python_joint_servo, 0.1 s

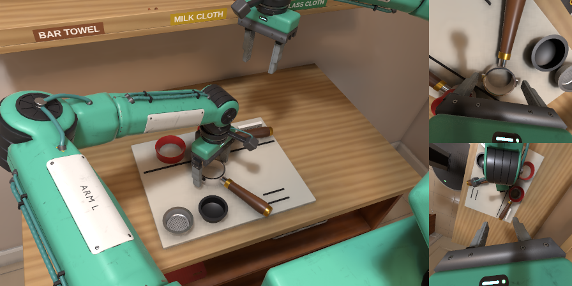R joints 115 25 -98 86 -67 94 118, 609 -88 313, -2 2 -100, 85 53 -1, 55. L joints 97 18 -111 95 96 -71 104, 560 23 41, -3 0 -100, -49 87 1, 99. Torso joints 555. Base. Camera 43 282 759, 61 -31 -73, -37 -93 8
right.servo_j([2.001, 0.437, -1.707, 1.498, -1.163, 1.645, 2.064])
right.gripper.move(0.055)
left.servo_j([1.687, 0.315, -1.938, 1.665, 1.682, -1.237, 1.822])
left.gripper.move(0.099)
torso.move(0.555)
base.move(0.000, 0.000, 0.000)

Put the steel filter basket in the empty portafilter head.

right.servo_j([1.997, 0.439, -1.709, 1.503, -1.166, 1.640, 2.066])
left.servo_j([1.729, 0.339, -1.920, 1.700, 1.715, -1.265, 1.833])
torso.move(0.559)
